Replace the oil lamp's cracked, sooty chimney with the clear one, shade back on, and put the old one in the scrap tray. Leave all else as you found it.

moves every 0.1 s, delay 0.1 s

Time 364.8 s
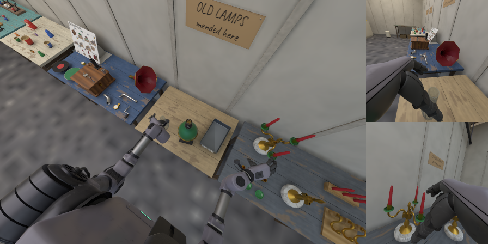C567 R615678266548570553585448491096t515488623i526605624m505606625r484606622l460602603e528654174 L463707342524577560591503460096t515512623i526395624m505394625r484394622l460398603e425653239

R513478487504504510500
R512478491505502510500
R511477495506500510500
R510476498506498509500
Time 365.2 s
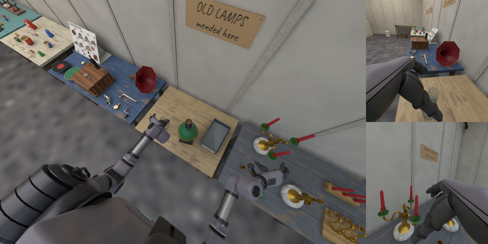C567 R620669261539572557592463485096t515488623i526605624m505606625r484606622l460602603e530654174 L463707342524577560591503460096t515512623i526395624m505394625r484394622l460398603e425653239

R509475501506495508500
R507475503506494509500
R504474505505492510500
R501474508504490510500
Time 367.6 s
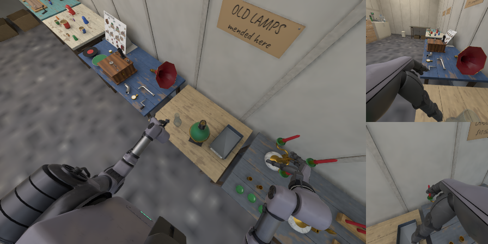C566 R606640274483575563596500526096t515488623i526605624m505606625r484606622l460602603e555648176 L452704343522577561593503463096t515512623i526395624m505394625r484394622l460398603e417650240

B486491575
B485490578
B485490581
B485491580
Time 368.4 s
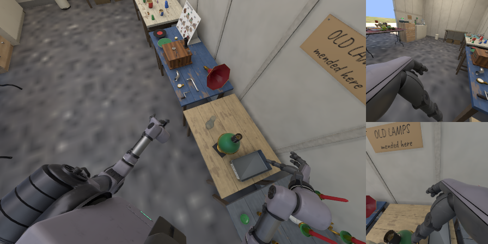C567 R606641270483575564597500526096t515488623i526605624m505606625r484606622l460602603e555649172 L452705340522577560593503462096t515512623i526395624m505394625r484394622l460398603e417651237

B490494554
B492495546
B494496535
B495497525
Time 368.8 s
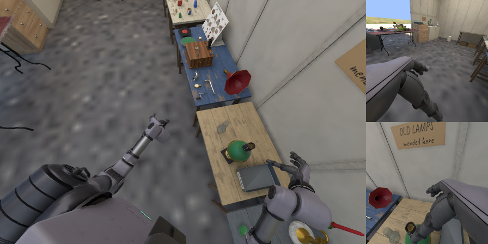C567 R605641274485575564597500523096t515488623i526605624m505606625r484606622l460602603e552650178 L453705348524577560592503460096t515512623i526395624m505394625r484394622l460398603e416652246

B497498515
hold
hold
hold
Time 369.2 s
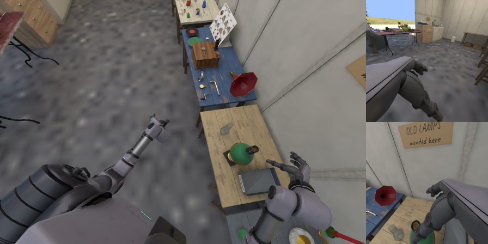C567 R614644263486575564597500522096t515488623i526605624m505606625r484606622l460602603e559652167 L462708339524576560591503459096t515512623i526395624m505394625r484394622l460398603e424654237

hold
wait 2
R500502500 L500502500
R500507500e500507500 L500507500e500507500
R500512500e501514500 L500512500e500514500
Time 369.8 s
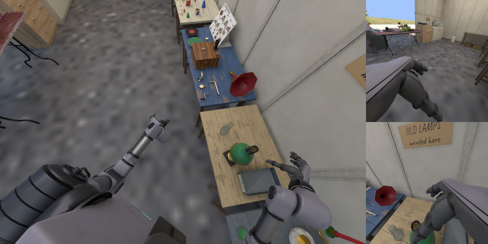C567 R614644263485575564597500523096t515488623i526605624m505606625r484606622l460602603e559653167 L462709339524577560591503459096t515512623i526395624m505394625r484394622l460398603e424655236

R500517500e501519501 L500517500e499519500
R500521500e499521500 L500521500e500520500
R500526500e497521498 L500526500e502521500
R500526500e497521498 L500526500e502521500
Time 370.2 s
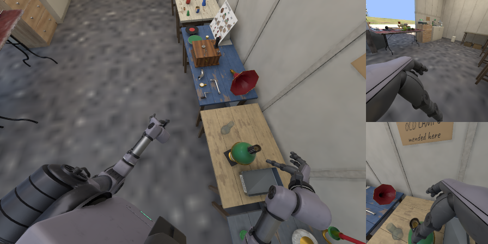C567 R613641265486575564598500521096t515488623i526605624m505606625r484606622l460602603e557649170 L463705343525577559591503458096t515512623i526395624m505394625r484394622l460398603e423651241

R500522500e499521500 L500522500e500520500
R500520500e500521500 L500520500e500520500
R500520500e500520500 L500520500e500520500
R500519500e500520500 L500519500e499520500
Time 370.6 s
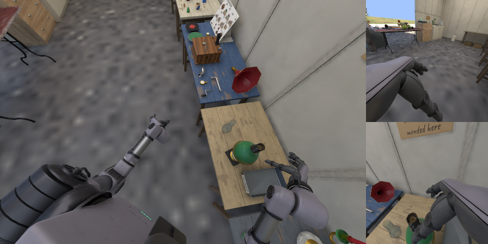C567 R607646267487575565598500520096t515488623i526605624m505606625r484606622l460602603e549653172 L457710346525577559590503457096t515512623i526395624m505394625r484394622l460398603e417655245

R500520500e500521500 L500520500e500520500
R500519500e501521501 L500520500e499521500
R500519500e501521500 L500519500e499521500
R500521500e500521500 L500521500e499521500
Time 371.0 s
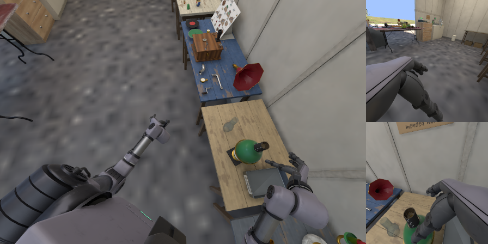C567 R612644264486575564598500522096t515488623i526605624m505606625r484606622l460602603e556653168 L461708341524577560591503459096t515512623i526395624m505394625r484394622l460398603e423654239

R500521500e500521500 L499521500e500520500
R500521500e500521500 L500521500e500521500
R500521500e500521500 L500521500e500521500
R500521500e500521500 L500520500e500521500
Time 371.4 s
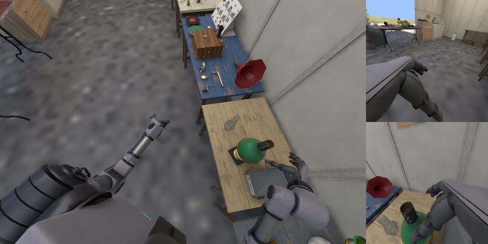C567 R607645265486575564598500521096t515488623i526605624m505606625r484606622l460602603e551653169 L457709343525577559591503458096t515512623i526395624m505394625r484394622l460398603e418655242

R500520500e500521500 L500520500e500520500
R500520500e500520500 L500520500e500520500
R500519500e500520500 L500519500e500520500
R500516500e502520501 L500516500e499520500
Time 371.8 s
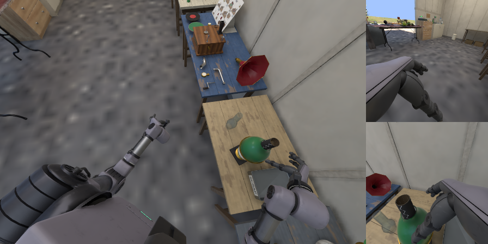C567 R608643266486575564598500521096t515488623i526605624m505606625r484606622l460602603e551650171 L457707345525577559591503458096t515512623i526395624m505394625r484394622l460398603e418652243

R500510500e503516502 L500511500e498516500
R500505500e502508501 L500505500e499509500
hold
hold
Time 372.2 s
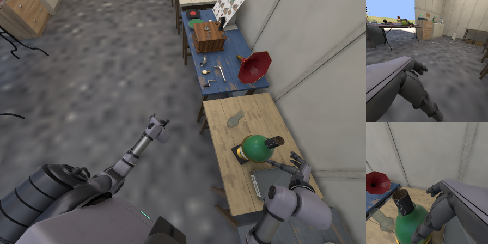C567 R612639266486575564598500522096t515488623i526605624m505606625r484606622l460602603e557648170 L461703343524577560591503459096t515512623i526395624m505394625r484394622l460398603e422650241

hold
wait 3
Rr501484501l501495502
Rr504456492l506472506
Rr505439464l512444490
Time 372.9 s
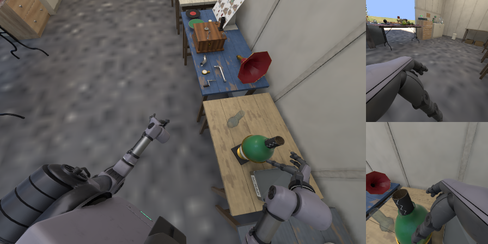C567 R612639266486575564598500522096t515488623i526605624m505606625r485595623l461597605e557648170 L461703343524577560591503459096t515512623i526395624m505394625r484394622l460398603e422650241

Rr503455448l511444461
Rl505470454
Rr500497482l501495472
Rr500499494l500500491
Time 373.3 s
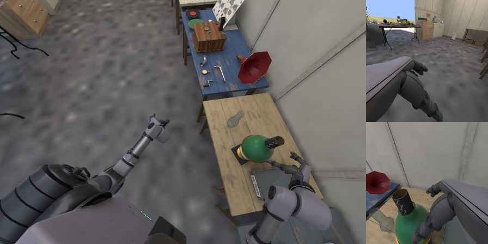C567 R612639266486575564598500522096t515488623i526605624m505606625r489539571l473537566e557648170 L461703343524577560591503459096t515512623i526395624m505394625r484394622l460398603e422650241

Rt500501500i500499500m500499500r500501496l500500496
R502503506t500504501i500496501m500495500
R504506513500499500500t500505501i499495501m500494500
R502510520t500507501i499493501m500495500l500500499
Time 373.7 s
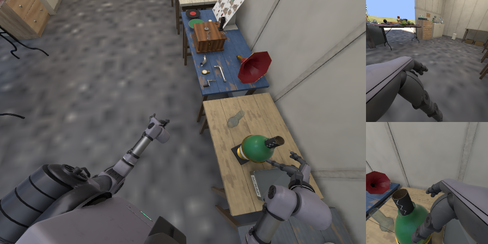C567 R613640267486575564598500522096t515490624i526603625m505603625r489540566l473538560e556648174 L461703343524577559591503459096t515512623i526395624m505394625r484394622l460398603e422650241

R499513524500499500500t500507501m500495500
R496515527t500506500i500496500m500495500
R494515526t500504500i500497500m500495500
R495513522t500504500i500497500m500495500
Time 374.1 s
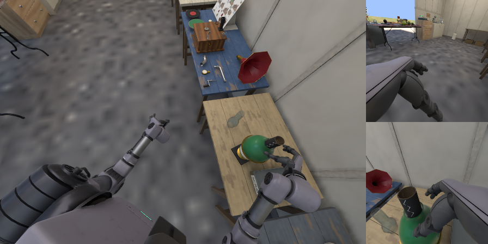C567 R612646278485575564597500523082t515499625i525595626m505596625r489540566l473537560e548650187 L461703343524577560591503459096t515512623i526395624m505394625r484394622l460398603e422650241

R496509517t500504500i500497500m500495500
R498505509i500497500m500496500
R499502503t500501500i500501500m500499500
Rt500508500i500498500m500496500r500500499l500500499
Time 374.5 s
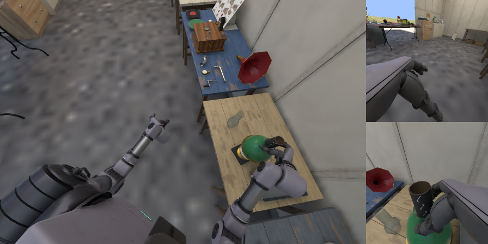C567 R610649284485575564597500523073t515503625i525592626m505591625r489540566l473537559e544650193 L461703343524577560591503459096t515512623i526395624m505394625r484394622l460398603e422650241

Rt500501500i500499500m500498500r500500499l500501500
Rt500503500i500495500m500496500r500499500l500500501
Rt500504500i499493500m500494500r500500501l500500501
Rt500509500i499491500m500491500
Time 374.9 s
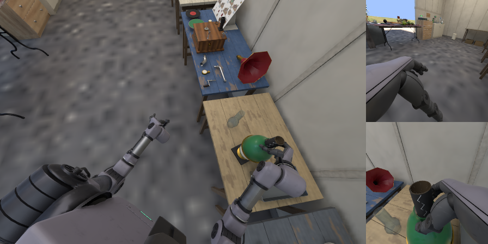C567 R610649284485575564597500523068t515506625i524590626m505588625r489540566l473538559e544650193 L461703343524577560591503459096t515512623i526395624m505394625r484394622l460398603e422650241

Rt500511500i499490500m500489500
Rt500498500i499490500m500493500
Rt500501500i500500499m500499500r500500499
Rt500511499i500499499m500495498r500500498l500500498
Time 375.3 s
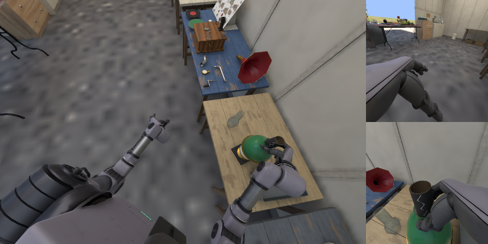C567 R610649284485575564597500523053t515511625i523579626m505580626r489540567l473538560e544650192 L461703343524577560591503459096t515512623i526395624m505394625r484394622l460398603e422650241

Rt501522497i500496499m500493498r500500497
Rt501523496i499492499m500491497r500500497l500500497
Rt501523496i499489499m500487497r500500497
Rr500500497l500500498
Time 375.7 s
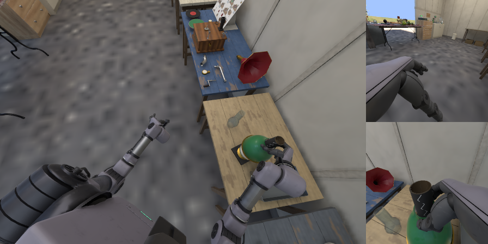C567 R610649284485575564597500523051t515513624i523579625m505580625r489540563l473538557e544650193 L461703343524577560591503459096t515512623i526395624m505394625r484394622l460398603e422650241

Ri499489499r500500497l500500498
Rr500500497l500500498
hold
Rt502523496r500501497l500501498
hold
R501496500
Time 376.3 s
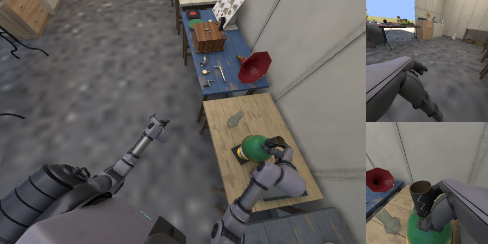C567 R610649284485575564597500523051t515513624i523578625m505579625r488541557l473538554e544650193 L461703343524577560591503459096t515512623i526395624m505394625r484394622l460398603e422650241

R501487500r500501499l500501498
R501474500
R500460500
R500450500
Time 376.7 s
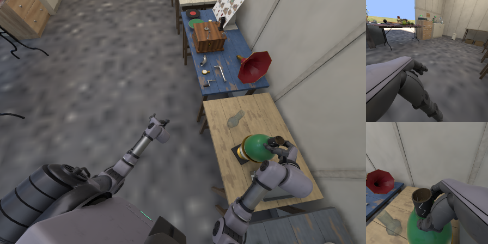C567 R610642284485575564597500523050t514513624i523578625m505579625r488542556l472539552e545649195 L461703343524577560591503459096t515512623i526395624m505394625r484394622l460398603e422650241

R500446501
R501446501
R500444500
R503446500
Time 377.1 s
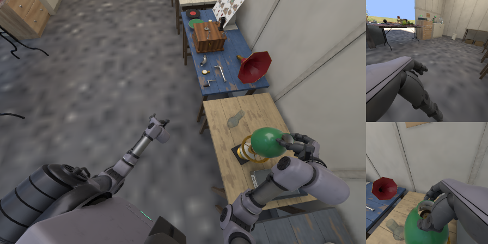C567 R610616284485575564597500523049t514513624i523577625m505579625r488542556l472539551e555643211 L461703343524577560591503459096t515512623i526395624m505394625r484394622l460398603e422650241

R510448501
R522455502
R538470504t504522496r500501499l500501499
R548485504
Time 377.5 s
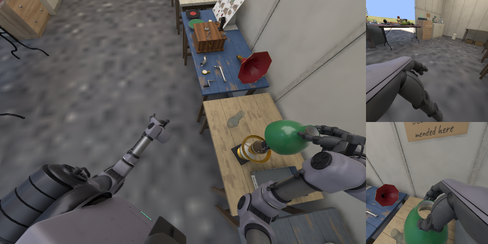C567 R620598285485575564597500523049t515513624i523577625m505579625r488542556l472540551e574633217 L461703343524576560591503459096t515512623i526395624m505394625r484394622l460398603e422650241

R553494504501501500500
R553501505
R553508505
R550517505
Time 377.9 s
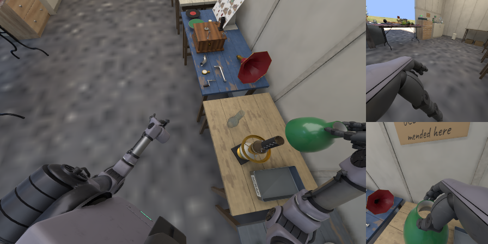C567 R642598287485575564597500523049t516514624i523577625m505579625r488543555l472540550e591624208 L461703343524577560591503459096t515512623i526395624m505394625r484394622l460398603e422650241

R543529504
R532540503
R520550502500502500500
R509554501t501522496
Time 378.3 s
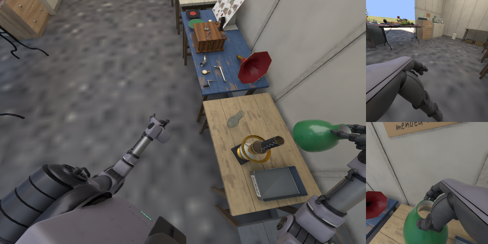C567 R657613288485575564598501522049t516514624i523577625m505579625r488543555l472540550e593624202 L461703343524577560591503459096t515512623i526395624m505394625r484394622l460398603e422650241

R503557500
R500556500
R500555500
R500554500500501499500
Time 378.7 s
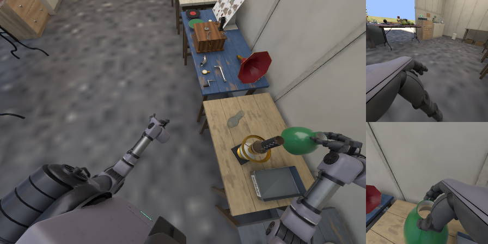C567 R657637289486575564598500521049t515514624i523577625m505579625r488543555l472540550e586632198 L461703343524577559591503459096t515512623i526395624m505394625r484394622l460398603e422650241

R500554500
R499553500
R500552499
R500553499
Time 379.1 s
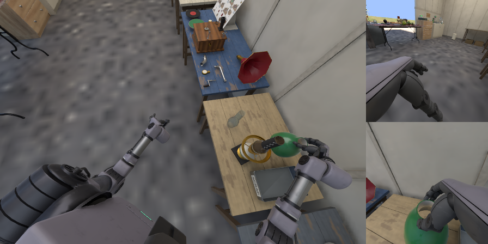C567 R657661289486575564598500521049t515514624i523577625m505579625r488543555l472540550e580637197 L461703343524577560591503459096t515512623i526395624m505394625r484394622l460398603e422650241

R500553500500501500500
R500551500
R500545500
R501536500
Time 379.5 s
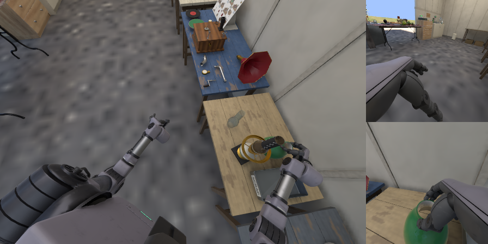C567 R657683289486575565598500520049t515514624i523577625m505579625r488543555l472540550e577638201 L461703343524577560591503459096t515512623i526395624m505394625r484394622l460398603e422650241

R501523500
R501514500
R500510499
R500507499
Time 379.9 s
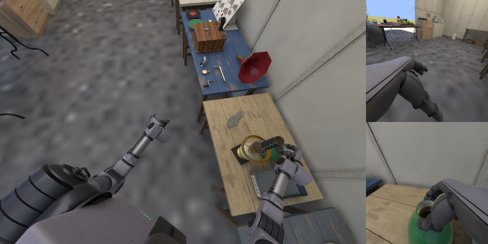C567 R658690289487575565598499520049t515513624i523577625m505579625r488543555l472540550e577637203 L461703343524577560591503459096t515512623i526395624m505394625r484394622l460398603e422650241

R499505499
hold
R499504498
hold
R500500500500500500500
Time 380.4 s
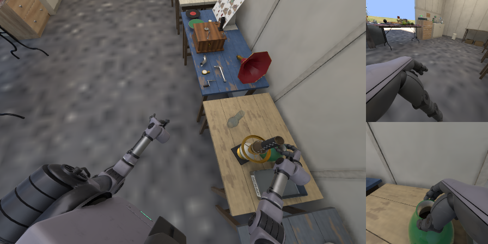C567 R658691289488575565598499520049t515513624i523576625m505578624r488543555l472540550e576637204 L461703343524577560591503459096t515512623i526395624m505394625r484394622l460398603e422650241

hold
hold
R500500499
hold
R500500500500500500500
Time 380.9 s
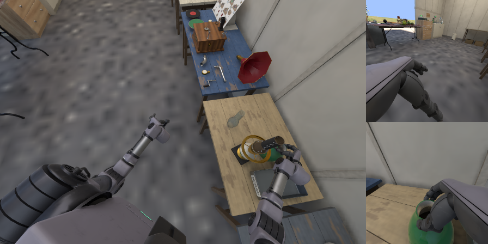C567 R658690289488575565598498520049t515513624i523576625m505578624r488543555l472540550e576637204 L461703343524577560591503459096t515512623i526395624m505394625r484394622l460398603e422650241

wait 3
Rt502521497i500494499m500490499
Rt501509500i500497500m500495500
Rt500499500i500499500m500499500
Ri500501500m500501500
hold
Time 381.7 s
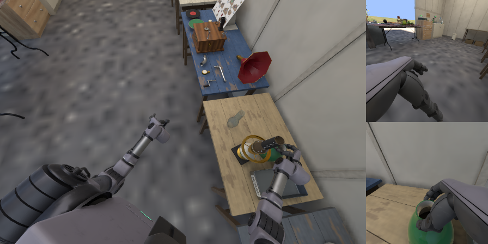C567 R658691289488575565598498520053t515510624i523577626m505580625r488543555l472540550e576637204 L461703343524577560591503459096t515512623i526395624m505394625r484394622l460398603e422650241

Rt500501500i500501500m500501500
Rt500499500i500502500m500502500
Rt500495500i501506500m500506500r500499502l500499501
Rt500495500i501508500m500506500r500499505l500499504
Rt500498500r500499506l500499504
